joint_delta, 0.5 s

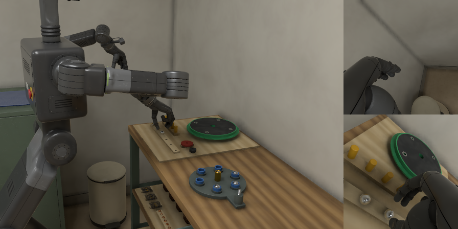R joints 84 15 -107 108 -141 85 -71, 440 5 60, 5 -1 -100, 99 -11 5, 27, tips 15 26 125, 24 68 126, 6 68 125, -10 40 66, -21 39 59. L joints 32 80 -18 123 56 -92 64, 400 429 224, 0 0 -100, -85 -53 0, 96, tips 15 12 123, 21 -106 124, 4 -106 125, -13 -107 122, -28 -104 102. Torso joints 355. Base. Camera -253 -1316 668, 46 82 -35, 88 -48 3

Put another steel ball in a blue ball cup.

R471493475478466480515474t500507500i500491500m500492500r500501499l500500500 B500500500
